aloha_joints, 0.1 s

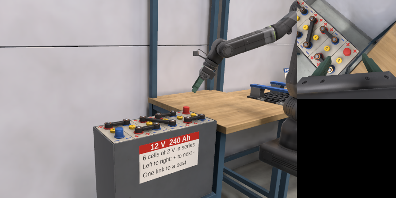R joints -57 12 97 -7 41 14, 392 354 1010, 34 36 -87, 73 -68 0, 84. Torso joints 353. Base. Camera -478 1168 1236, 82 -52 -23, -53 -85 0
[-0.986, 0.214, 1.695, -0.121, 0.721, 0.239, 0.76, 0.353, 0.000, 0.000, 0.000]

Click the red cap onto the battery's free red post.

[-0.994, 0.148, 1.697, -0.118, 0.788, 0.238, 1.00, 0.353, 0.000, 0.000, 0.000]
